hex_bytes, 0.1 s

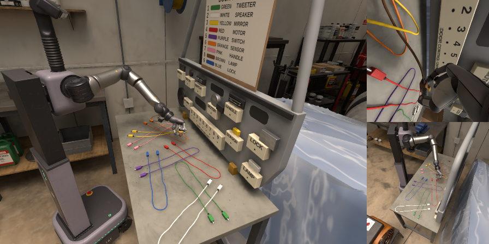R 4 587 917, 22 72 -66, 95 0 31, 4, tips 13 26 91, 16 48 92, 6 37 52, -8 36 47. Base. Camera 673, 1 48 88, 100 -3 0

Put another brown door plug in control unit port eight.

7F5801811800808801FFF8008008008008008008008008008008008007716F9801
